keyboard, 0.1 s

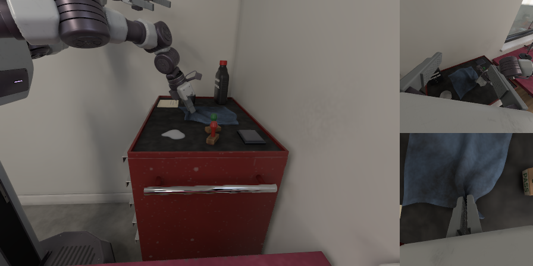R -19 235 722, 40 88 25, 53 0 -85, 6. L -165 -158 860, 89 29 -35, -43 26 -87, 104. Camera 1227, 2 41 91, 100 -4 0

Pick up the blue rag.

R> a5 r20 w3 q1 x1
